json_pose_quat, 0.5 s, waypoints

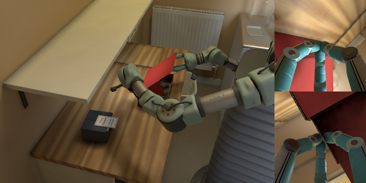R 537 -98 119, 83 47 -29, -3 56 83, 1, tips 0 -5 146, 10 8 146, -7 5 146. L 644 95 96, 28 -62 -73, 94 2 35, 0, tips 0 6 147, 6 -5 147, -7 -4 147. Base. Camera 151 979 886, 36 -68 -64, -88 -47 1
{"right": {"position": [0.537, -0.098, 0.119], "rotation": [0.424, 0.210, 0.776, 0.418], "gripper": 0.001, "thumb": [0.000, -0.005, 0.146], "index": [0.010, 0.008, 0.146], "middle": [-0.007, 0.005, 0.146]}, "left": {"position": [0.644, 0.095, 0.096], "rotation": [0.350, 0.690, 0.624, -0.111], "gripper": 0.000, "thumb": [0.000, 0.006, 0.147], "index": [0.006, -0.005, 0.147], "middle": [-0.007, -0.004, 0.147]}, "base": [0.000, 0.000, 0.000]}

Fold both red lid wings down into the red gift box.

{"right": {"rotation": [0.423, 0.210, 0.776, 0.417], "gripper": 0.000, "thumb": [0.000, 0.000, 0.144], "index": [0.006, 0.003, 0.143], "middle": [0.000, 0.000, 0.142]}, "left": {"position": [0.644, 0.033, 0.076], "rotation": [0.296, 0.730, 0.609, -0.086], "thumb": [0.000, 0.002, 0.145], "index": [0.001, -0.001, 0.144], "middle": [-0.002, -0.001, 0.144]}}
